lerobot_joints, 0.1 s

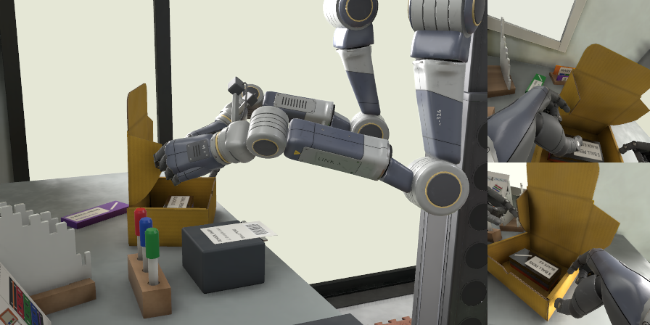R joints -1 -8 19 107 47 -61 -19, 445 -176 84, 18 50 -85, 98 1 21, 32, tips 16 15 125, 14 80 125, 6 44 75, -10 41 66, -21 39 60. L joints 43 8 -52 99 46 -47 29, 512 15 159, 12 -86 -50, -99 -13 0, 31, tips 15 -14 124, 14 -78 125, 6 -43 75, -10 -40 66, -21 -39 59. Torso joints 586. Base. Camera 614 1130 444, -20 -95 -25, -98 20 0
{"right_j1.pos": -1.0, "right_j2.pos": -8.0, "right_j3.pos": 19.5, "right_j4.pos": 106.7, "right_j5.pos": 46.6, "right_j6.pos": -61.4, "right_j7.pos": -19.4, "right_grip.pos": 33, "right_thumb_x.pos": 16.1, "right_thumb_y.pos": 14.6, "right_thumb_z.pos": 124.9, "right_index_x.pos": 14.4, "right_index_y.pos": 79.6, "right_index_z.pos": 125.4, "right_middle_x.pos": 6.1, "right_middle_y.pos": 43.6, "right_middle_z.pos": 74.5, "right_ring_x.pos": -10.1, "right_ring_y.pos": 40.7, "right_ring_z.pos": 66.2, "right_little_x.pos": -21.5, "right_little_y.pos": 39.4, "right_little_z.pos": 59.8, "left_j1.pos": 42.7, "left_j2.pos": 8.4, "left_j3.pos": -52.4, "left_j4.pos": 98.9, "left_j5.pos": 45.7, "left_j6.pos": -47.5, "left_j7.pos": 29.4, "left_grip.pos": 32, "left_thumb_x.pos": 15.2, "left_thumb_y.pos": -14.4, "left_thumb_z.pos": 124.4, "left_index_x.pos": 14.4, "left_index_y.pos": -77.7, "left_index_z.pos": 125.1, "left_middle_x.pos": 6.1, "left_middle_y.pos": -43.5, "left_middle_z.pos": 74.7, "left_ring_x.pos": -9.7, "left_ring_y.pos": -40.0, "left_ring_z.pos": 66.4, "left_little_x.pos": -21.3, "left_little_y.pos": -39.1, "left_little_z.pos": 59.2, "t1.pos": 585.7, "forward.pos": 0.0, "left.pos": 0.0, "turn_left.pos": 0.0}

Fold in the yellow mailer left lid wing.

{"right_j1.pos": -1.1, "right_j2.pos": -7.8, "right_j3.pos": 19.3, "right_j4.pos": 106.3, "right_j5.pos": 46.1, "right_j6.pos": -61.9, "right_j7.pos": -19.2, "right_grip.pos": 32, "right_thumb_x.pos": 15.5, "right_thumb_y.pos": 15.0, "right_thumb_z.pos": 124.8, "right_index_x.pos": 15.2, "right_index_y.pos": 78.4, "right_index_z.pos": 125.3, "right_middle_x.pos": 6.0, "right_middle_y.pos": 43.6, "right_middle_z.pos": 74.6, "right_ring_x.pos": -10.1, "right_ring_y.pos": 40.7, "right_ring_z.pos": 66.3, "right_little_x.pos": -21.2, "right_little_y.pos": 39.5, "right_little_z.pos": 59.8, "left_j1.pos": 44.9, "left_j2.pos": 9.4, "left_j3.pos": -53.1, "left_j4.pos": 98.5, "left_j5.pos": 48.9, "left_j6.pos": -49.7, "left_j7.pos": 26.9, "left_grip.pos": 31, "left_thumb_x.pos": 15.3, "left_thumb_y.pos": -13.8, "left_thumb_z.pos": 124.3, "left_index_x.pos": 15.2, "left_index_y.pos": -74.8, "left_index_z.pos": 125.0, "left_middle_x.pos": 6.1, "left_middle_y.pos": -43.5, "left_middle_z.pos": 74.8, "left_ring_x.pos": -9.8, "left_ring_y.pos": -40.1, "left_ring_z.pos": 66.2, "left_little_x.pos": -21.1, "left_little_y.pos": -39.1, "left_little_z.pos": 59.1, "t1.pos": 585.3, "forward.pos": 0.0, "left.pos": 0.0, "turn_left.pos": 0.0}
